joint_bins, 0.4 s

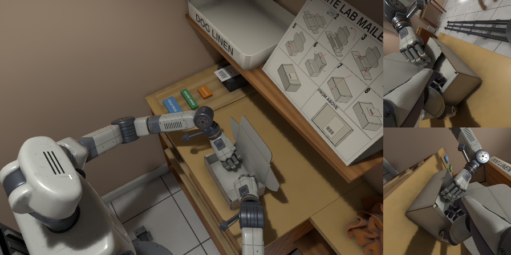R joints 39 47 -47 112 59 -47 -34, 562 -126 856, 50 3 -87, 24 95 18, 38, tips 13 18 124, 21 72 125, 4 72 125, -13 69 121, -27 71 109. L joints 52 22 -51 80 77 -72 -74, 602 37 821, 33 -7 -94, 28 96 3, 50, tips 15 -11 124, 21 -76 125, 4 -76 125, -13 -71 122, -28 -73 109. Torso joints 639. Base. Camera 189 -404 1894, 30 50 -81, 79 -60 -8

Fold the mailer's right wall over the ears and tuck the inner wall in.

125 129 126 125 127 130 125 1 131 154 116 127 113 124 128 121 126 128 128 128 128 128 128 128 128 128 127 129 128 127 92 128 128 128 128 128 128 128 128 128 128 128 128 128 128 128 128 128 128 128
